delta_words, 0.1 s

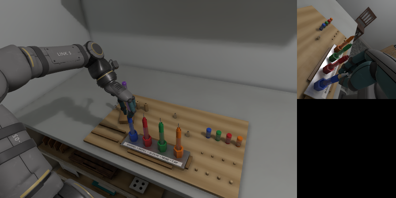R -103 399 477, 0 100 0, 78 0 -62, 4, tips 9 30 103, 20 46 105, 5 49 105. Base. Camera 1354, -5 59 81, 100 9 0

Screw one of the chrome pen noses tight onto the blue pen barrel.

R right 0 cw 5 close 4t507512496i498493497m499491496 B500500500
